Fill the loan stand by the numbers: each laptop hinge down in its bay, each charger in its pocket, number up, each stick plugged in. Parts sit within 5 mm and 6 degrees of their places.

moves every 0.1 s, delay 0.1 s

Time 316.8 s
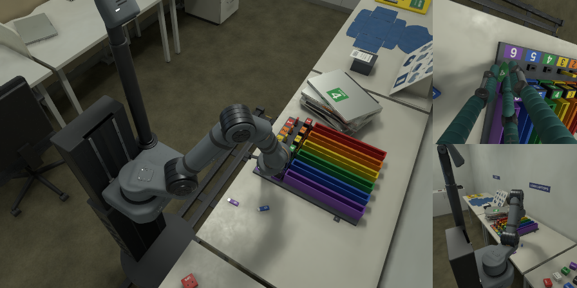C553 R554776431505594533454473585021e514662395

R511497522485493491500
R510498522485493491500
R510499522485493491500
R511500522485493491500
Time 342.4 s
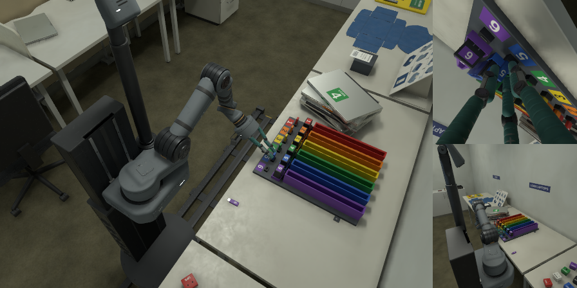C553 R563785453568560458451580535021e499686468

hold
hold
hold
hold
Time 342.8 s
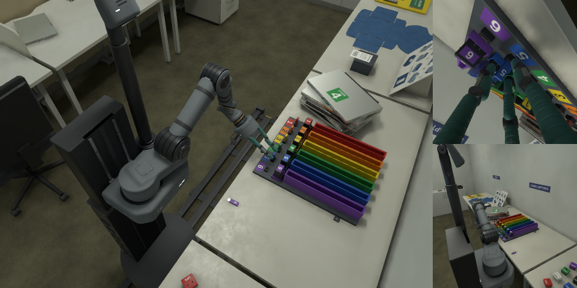C553 R563785453568560458451580535034e499685468

hold
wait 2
R498491502
R495479503
R494466503
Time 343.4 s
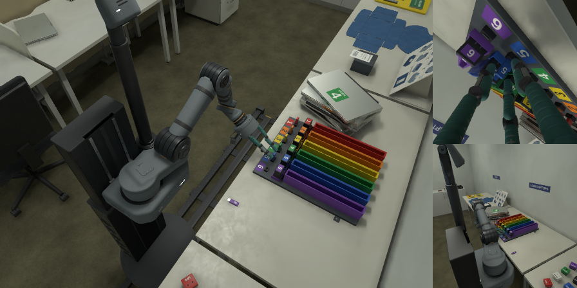C553 R562781454568560458451580535034e497682467

R495458503
R497455502
R499456500
R500465499
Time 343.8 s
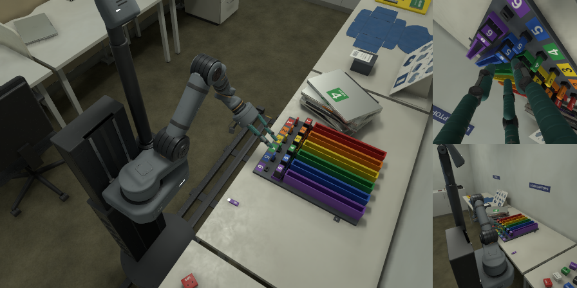C553 R560762455568560459451580535034e490668459

R500476499
R501488501
hold
hold
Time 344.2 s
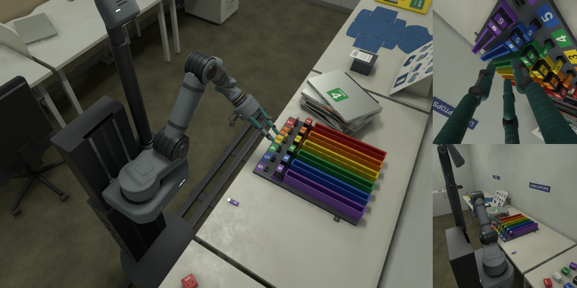C553 R560755455568560458451580535034e488665456

hold
hold
R500505500e497505503
R500513500e497513503
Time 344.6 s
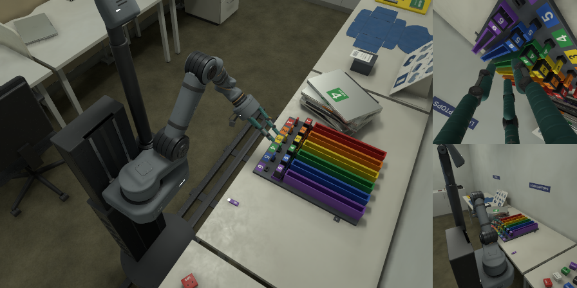C553 R560757454568560458451580535034e487666456

R499521500e500520502
R500525500e502523502
R501524499e502523502
R500521500e500521501
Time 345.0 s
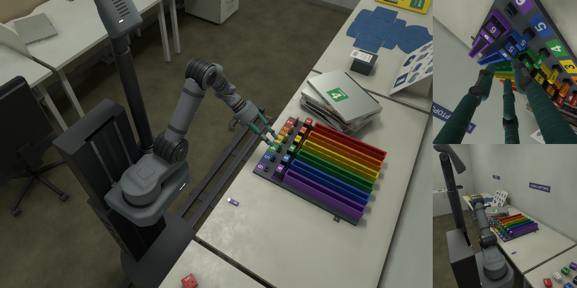C553 R560766454568560458451580535034e488675457

R499515501e498518498
R500508500e498511497
hold
hold
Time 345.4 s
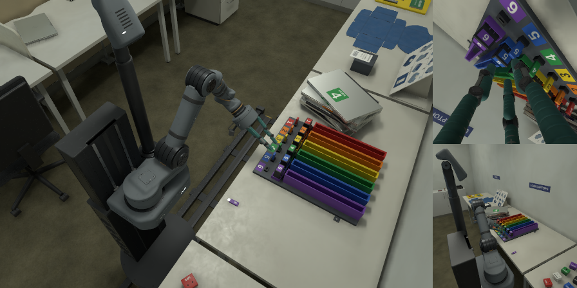C553 R560770454568560458451580535034e487680456

hold
hold
R497501497501500502500
R494503492503500505500
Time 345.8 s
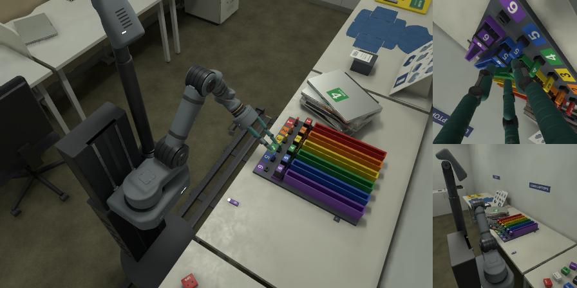C553 R560770454567561458450579535034e487679456

R490506484506500510500
R487508477508500515500
R485508474509499517500
R485508475510499517500
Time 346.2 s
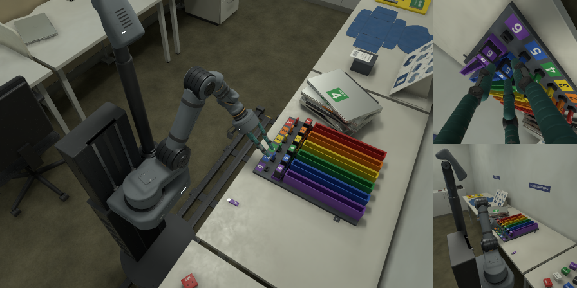C553 R553774444552579468434562543034e486672443

R485508475510500517500
R485507476510500517500
R486507477510500517500
R486507477510499517500
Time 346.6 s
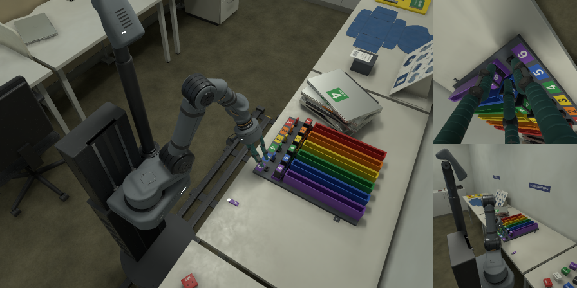C553 R548776435534592479423540550034e487668427

R486507477510499517500
R486507477510499518500
R486507478511499518500
R485507478511500518500
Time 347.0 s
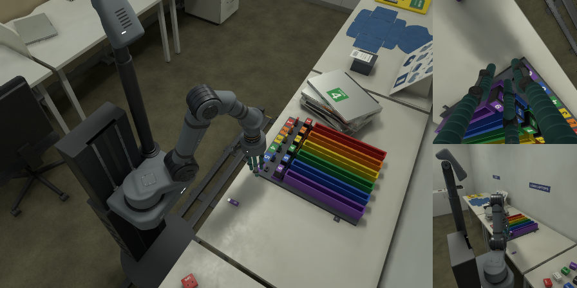C553 R542779425510599493416512553034e493667413

R485506478511500517500
R485506478510499517500
R485506478510499517500
R485505478511499518500
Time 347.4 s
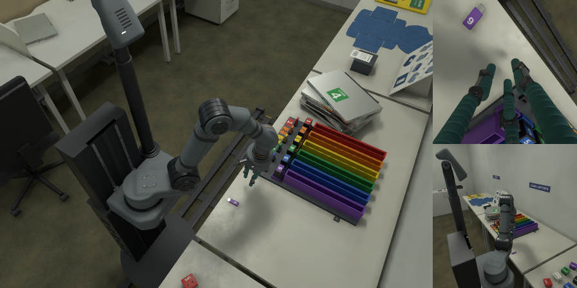C553 R534782415482598511417479552034e503670401

R485505477511499517500
R485505476510500516500
R485505476510500517500
R485505476510499517500
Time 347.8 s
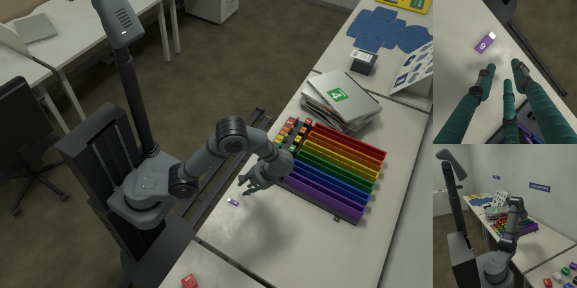C553 R529783406461589524424454547034e515677388

R484506474510499517500
R484505475509499516500
R488504480507499512500
R491503486505500509500
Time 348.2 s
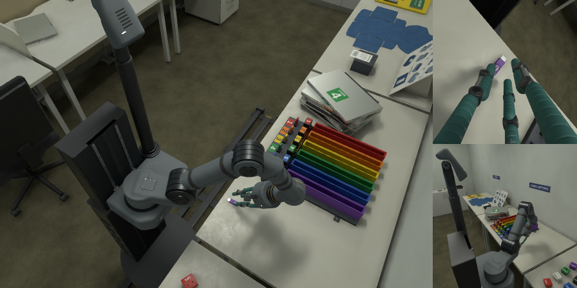C553 R523785395442574535436433538034e525688375

R495502493
hold
R500500500
hold
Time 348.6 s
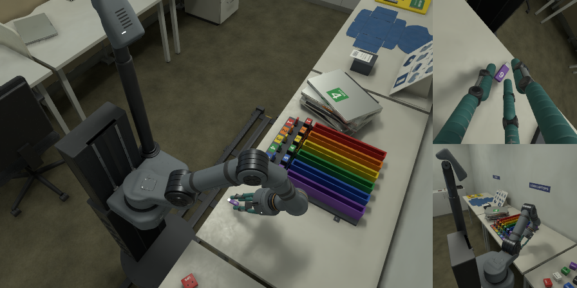C553 R521786394439571536439429536034e527690373

R500501500
R499506505500499500500
R498512510
R499516509
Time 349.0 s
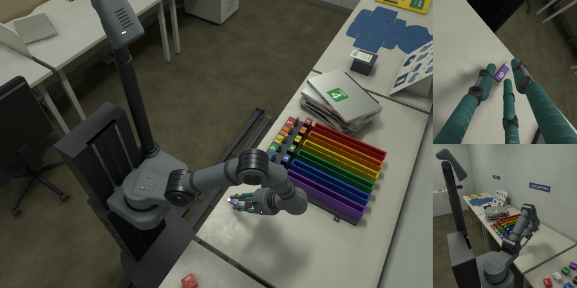C553 R521788396439571536439429536034e528691375

R500516505
R500510502
hold
hold
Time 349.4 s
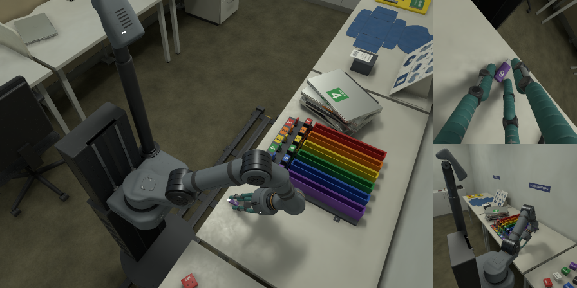C553 R521792397439571536439429536034e530694375

R500502500500500500466
hold
hold
hold
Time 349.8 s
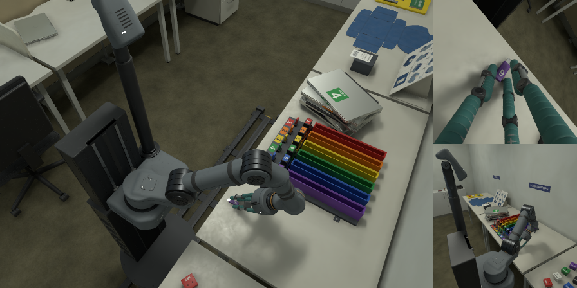C553 R521793397439571536439429536023e530694375

hold
hold
hold
hold
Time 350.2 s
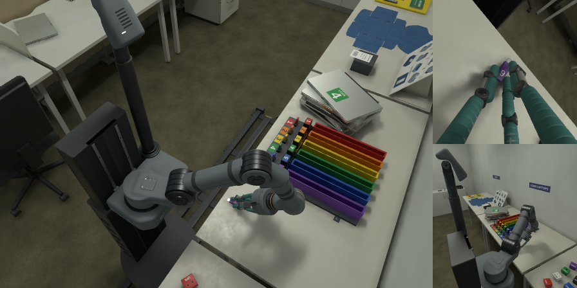C553 R521793397439571536439429536021e530694375

hold
hold
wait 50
R501491501500500499500
R502483503499500497500
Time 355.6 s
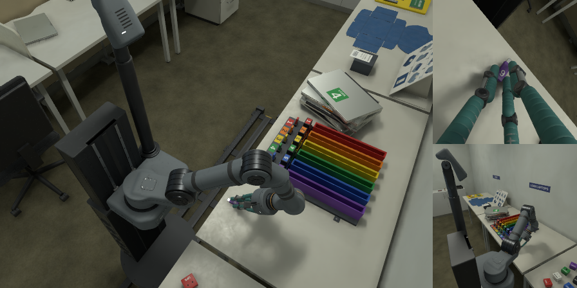C553 R521791397439571536439430536021e529693376

R505483509495500493500
R509487515493500489500
R513492518491500486500
R514495518491500485500
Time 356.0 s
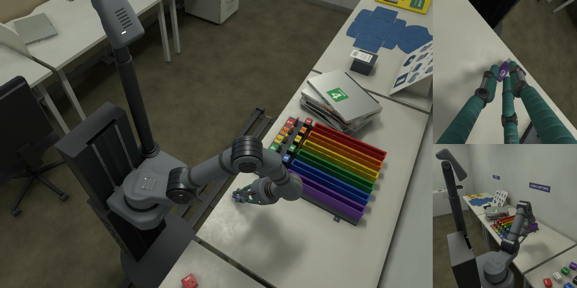C553 R526785404454585527427447543021e520681383

R513496518491500485500
R513497517490500485500
R513496517490500485500
R513496517491501485500
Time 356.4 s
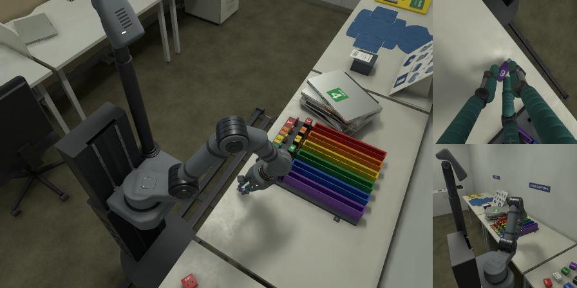C553 R531784411475596513418472550021e509673394

R513496516491501485500
R513496515491500485500
R512495516490500484500
R512495516490500484500
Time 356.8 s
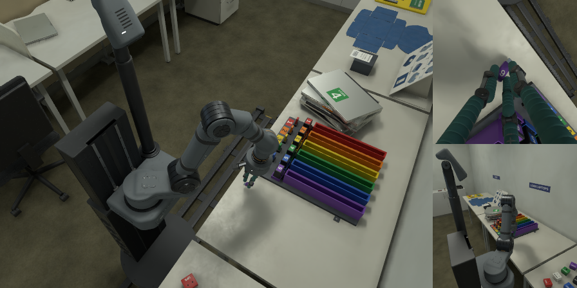C553 R537782418498600499415499552021e499668404

R512495516490501485500e479495529
R513496516491501485500
R513495517490501484500
R513494516490501484500
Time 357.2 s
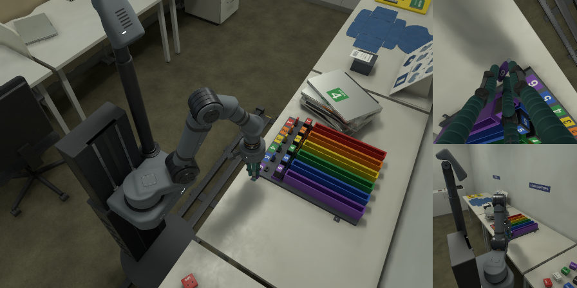C553 R542780424518598487417522551021e490667416

R513494516490501484500
R513495516490500485500
R513495516490501485500
R514494517490501484500
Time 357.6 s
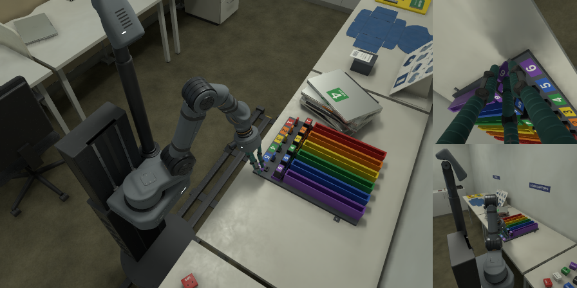C553 R547778432539588474425547547021e487668429

R514496517490501483500
R513499517490501484500
R511504513493500488500
R508508508495500492500
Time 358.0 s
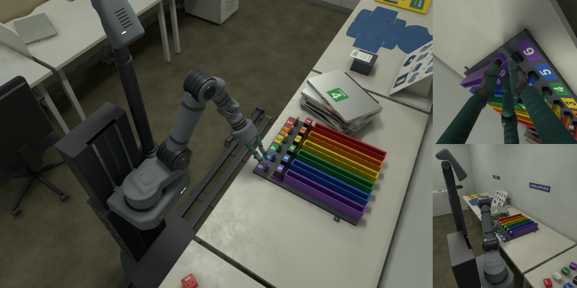C553 R553778439557573462438568539021e488673444

R504506503498500495500
hold
R500500499500500500500
hold
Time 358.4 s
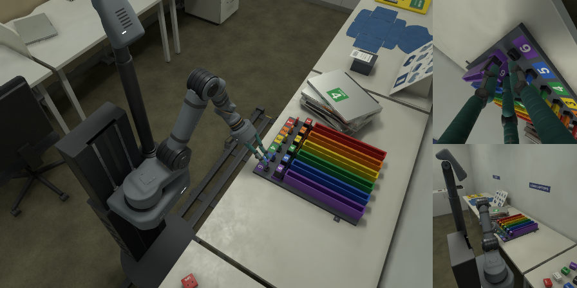C553 R554779440559571462440571538021e489676447

hold
hold
hold
R500499499
hold
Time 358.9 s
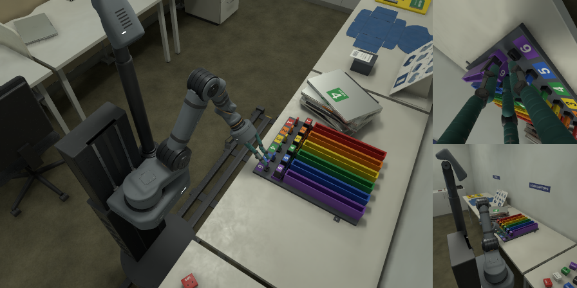C553 R554779440559571462440571538021e489676447

hold
hold
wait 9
R500505500
R500510500
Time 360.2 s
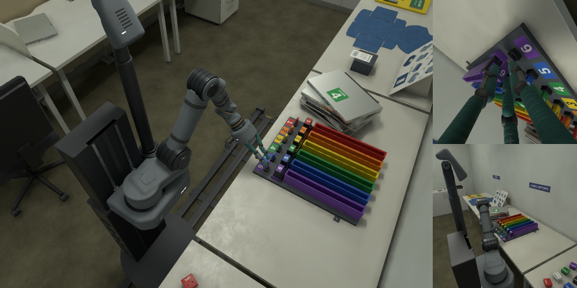C553 R554780440559571461440570538021e490676448

R500510500500501500500
R500508500
R500506500500500501500
hold
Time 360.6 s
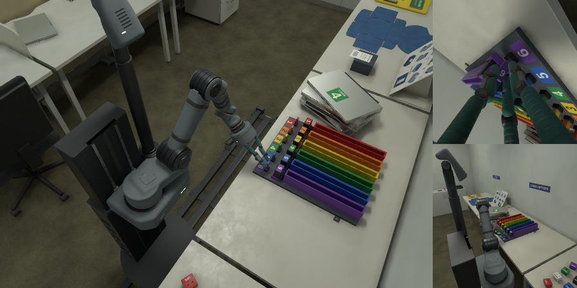C553 R554783440559570461441571539021e492678450

hold
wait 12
R500505500
R500508499
R501510499
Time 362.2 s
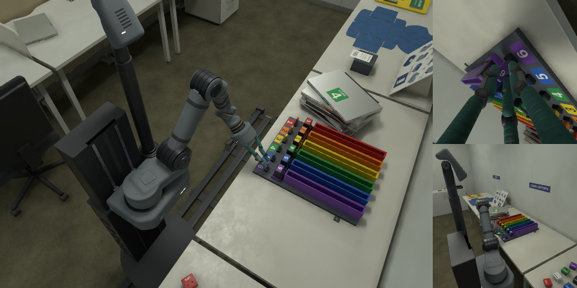C553 R554784440559570461441571538021e492679450

R502512498
R502510498
hold
hold
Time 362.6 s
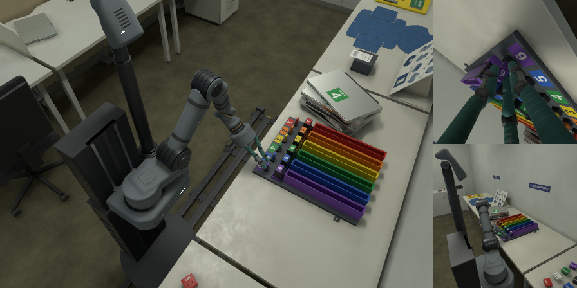C553 R554785440560569461442572538021e493680451

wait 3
R501506499
R500504499
R500501500
R499499500
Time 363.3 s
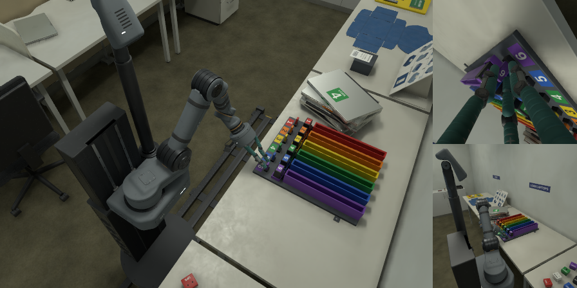C553 R554785440559571461441571539021e493679451

hold
hold
hold
hold
R499499500
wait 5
R499499500500500500513
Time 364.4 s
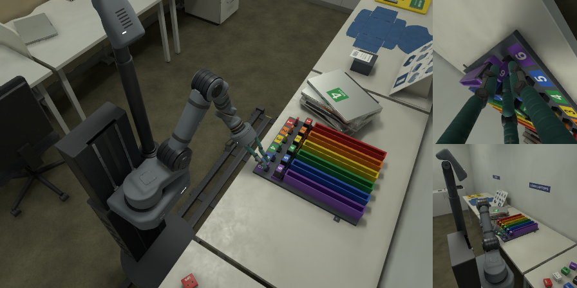C553 R554785440559571461440570539021e493679450

hold
hold
hold
hold
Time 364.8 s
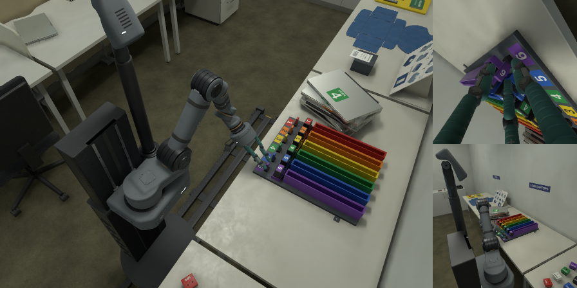C553 R554784440559571461440570539034e492679450

hold
R498490501
R496478503
R495466503
R495460503
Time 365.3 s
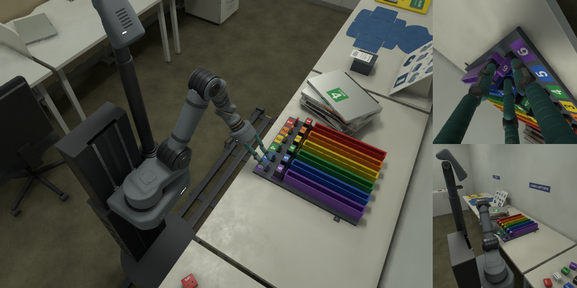C553 R552778441559571461440570539034e487674446

R497464502
R499475501
R501488500
R501497499
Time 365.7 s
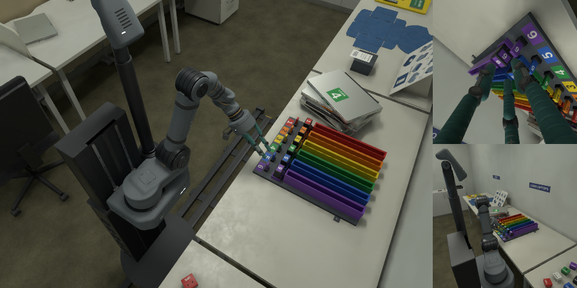C553 R551764441558571462440570539034e480669440

hold
hold
R500499500
R500495500e498496502
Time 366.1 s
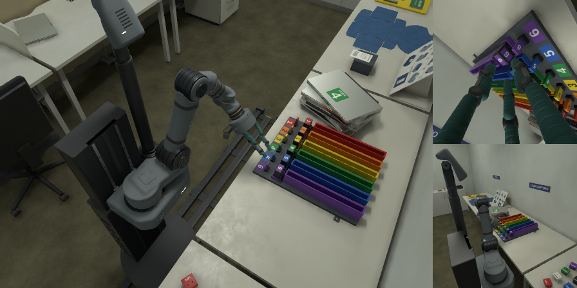C553 R552764441559571461440570539034e480669440

R500488501e498488503
R500480501e499481501
R500475500e499478498
R500475499e499478498
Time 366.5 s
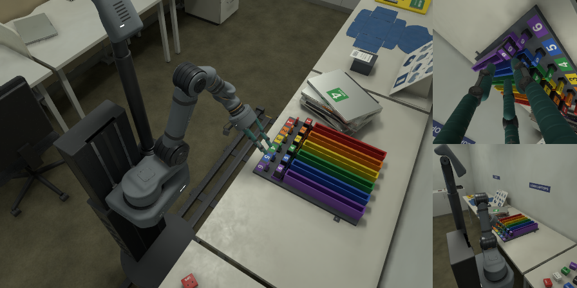C553 R552756441559571461440570539034e479662440

R500477500e499478499
R500480500e500480501
R500480500e500480501
R500484500e503481503
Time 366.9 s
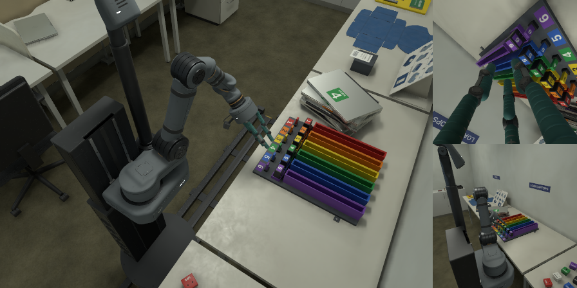C553 R552746441559571461440570539034e479652440

R500491500e504487504
R500498500
hold
hold
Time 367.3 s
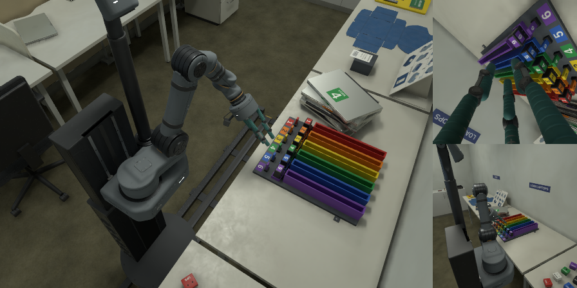C553 R552744441559571461440570539034e480649441

hold
hold
B500503500
B500508500
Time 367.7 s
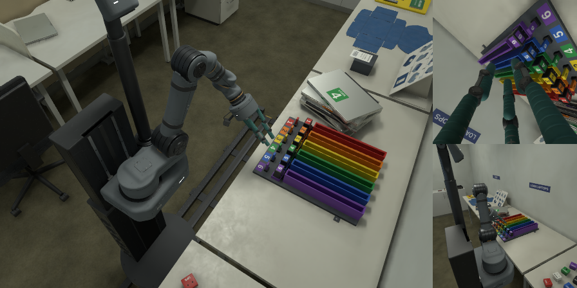C553 R552744441559571461440570539034e480649441

B500516500
B500523500
B500530500
B500536500
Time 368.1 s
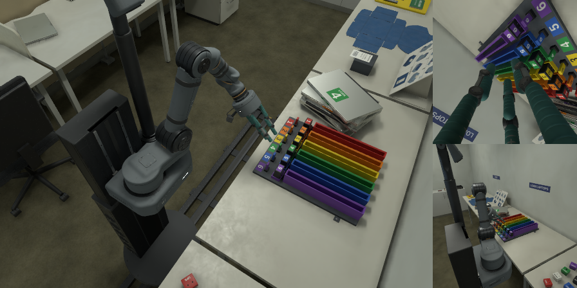C553 R557744449559571461440570539034e485649448

B500543501
B500549501
B500554500
B500558500
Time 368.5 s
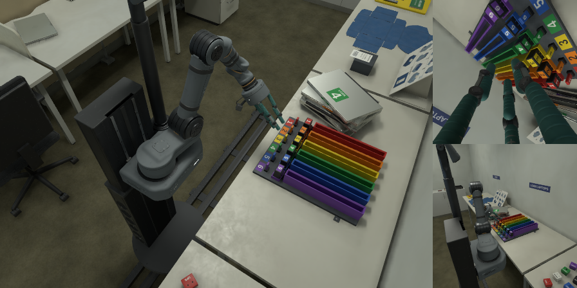C553 R570744469559571461440570539034e496649466

B500562500
B500565501
B500568501
B500571500
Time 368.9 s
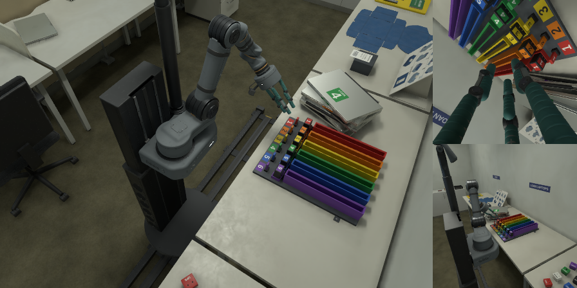C553 R585744494559571462440570538034e512649490

B500572500
B500572501
B500572501
B500570500
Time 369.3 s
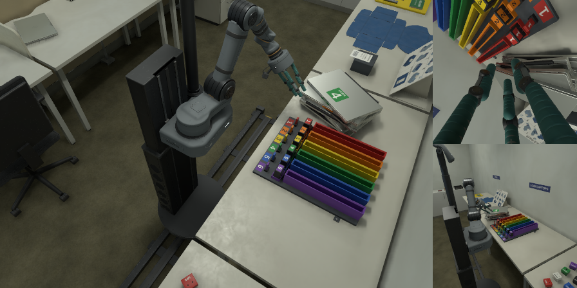C553 R600744518559571462440570538034e529649517

B500568500
B500566500
B500562501
B501558501
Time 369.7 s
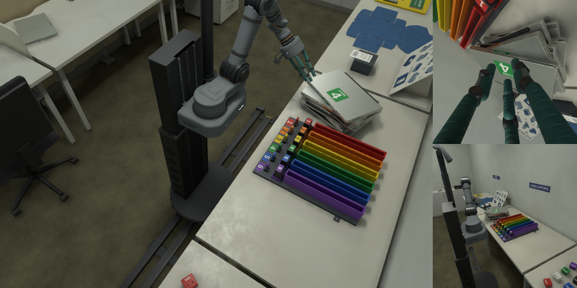C553 R616744542559571461440570538034e544649541

B501554500
B500549500
B500543500
B500537500
